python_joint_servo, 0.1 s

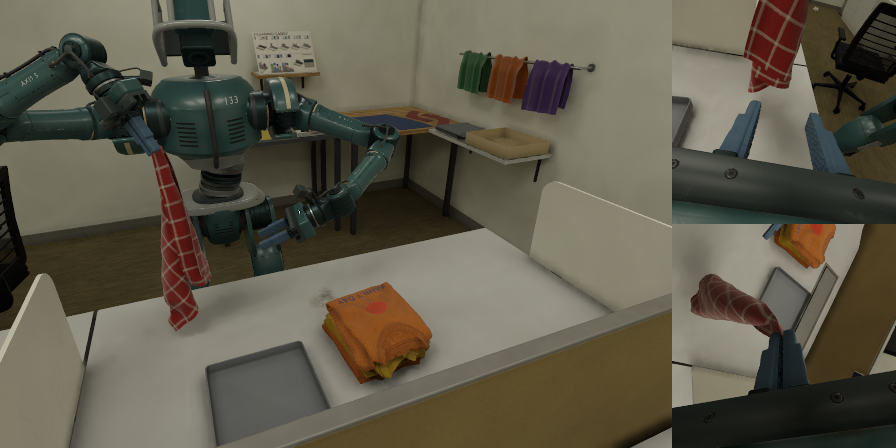R joints 102 55 -64 120 102 -85 -68, 411 -136 473, 38 42 -82, 55 62 57, 2. L joints 65 56 -87 104 -36 45 -87, 399 71 219, -12 -92 -38, -99 13 1, 47. Torso joints 430. Base. Camera 1276 -63 706, -83 31 -46, 35 94 0
right.servo_j([1.778, 0.955, -1.117, 2.093, 1.784, -1.475, -1.186])
right.gripper.move(0.002)
left.servo_j([1.133, 0.969, -1.522, 1.814, -0.630, 0.793, -1.524])
left.gripper.move(0.047)
torso.move(0.430)
base.move(0.000, 0.000, 0.000)

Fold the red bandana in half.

right.servo_j([1.744, 0.954, -1.092, 2.054, 1.841, -1.470, -1.346])
right.gripper.move(0.004)
left.servo_j([1.137, 0.952, -1.523, 1.805, -0.634, 0.803, -1.522])
